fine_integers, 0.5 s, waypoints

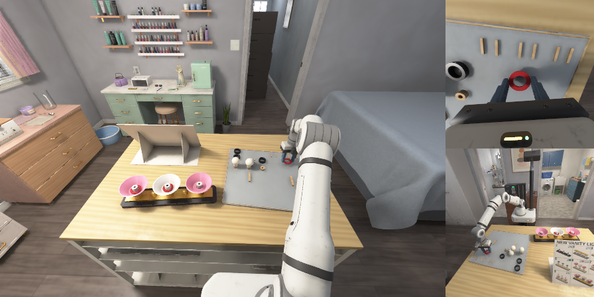R 722 -201 860, 0 0 -100, 10 -100 0, 47. Base. Camera 10 153 1514, 78 3 -63, 3 -100 0
72216,-20118,85990,31364,1538,-66,4698,0,0,0

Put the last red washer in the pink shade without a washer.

68428,-11459,94344,31362,1537,-50,4309,2,0,1
